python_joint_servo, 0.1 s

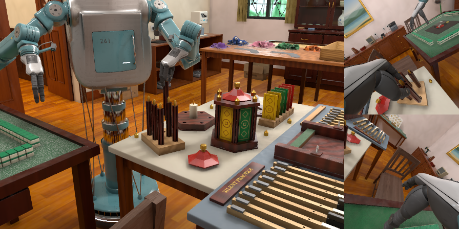R joints 25 55 -13 119 45 -83 31, 474 -346 230, 0 0 -100, 100 0 0, 96, tips 15 -12 123, 21 106 124, 4 106 125. L joints 46 16 -20 93 57 -95 -15, 507 110 233, -17 -12 -98, -60 80 0, 8, tips 15 -30 124, 15 -62 126, 6 -44 69. Torso joints 359. Base. Camera 1648 -318 544, -87 35 -34, 37 93 -1
right.servo_j([0.444, 0.957, -0.218, 2.078, 0.787, -1.446, 0.535])
right.gripper.move(0.096)
right.move_thumb(0.015, -0.012, 0.123)
right.move_index(0.021, 0.106, 0.124)
right.move_middle(0.004, 0.106, 0.125)
left.servo_j([0.811, 0.281, -0.351, 1.623, 0.992, -1.665, -0.256])
left.gripper.move(0.008)
left.move_thumb(0.015, -0.030, 0.124)
left.move_index(0.015, -0.062, 0.126)
left.move_middle(0.006, -0.044, 0.069)
torso.move(0.359)
base.move(0.000, 0.000, 0.000)

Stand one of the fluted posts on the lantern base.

right.servo_j([0.446, 0.957, -0.219, 2.080, 0.787, -1.449, 0.536])
left.servo_j([0.831, 0.383, -0.311, 1.731, 1.112, -1.745, -0.199])
left.gripper.move(0.000)
left.move_thumb(0.016, -0.039, 0.123)
left.move_index(0.017, -0.055, 0.123)
left.move_middle(0.006, -0.044, 0.066)
